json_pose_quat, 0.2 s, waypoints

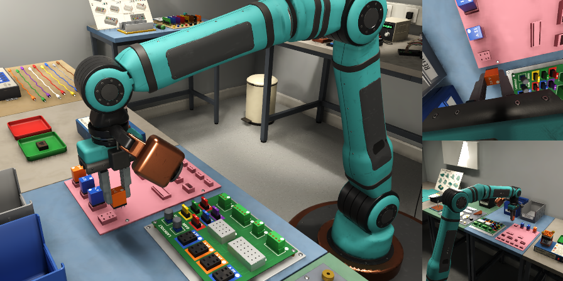R 793 90 77, 0 -1 -100, -97 -26 0, 27. Camera 838 751 512, -31 -84 -45, -94 34 0
{"arm": {"position": [0.793, 0.090, 0.077], "rotation": [0.001, 0.794, -0.608, 0.002], "gripper": 0.027}}

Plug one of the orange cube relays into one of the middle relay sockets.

{"arm": {"position": [0.741, 0.148, 0.080], "rotation": [0.001, 0.794, -0.608, 0.001], "gripper": 0.000}}
